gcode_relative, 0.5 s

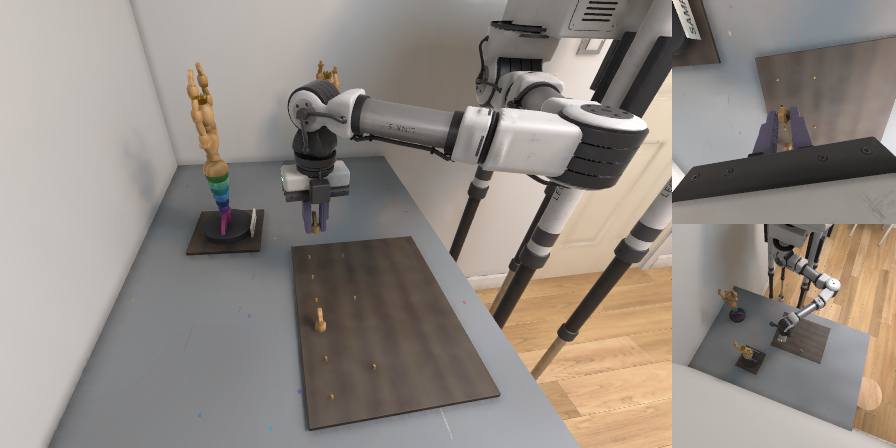R 661 207 122, 0 0 -100, -98 -18 0, 18. Base. Camera 679 697 495, -9 -79 -60, -100 9 3

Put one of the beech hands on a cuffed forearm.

G91 G1 X-12.7 Y-82.4 Z86.9 A0.1 B0.0 C4.9 S10.6
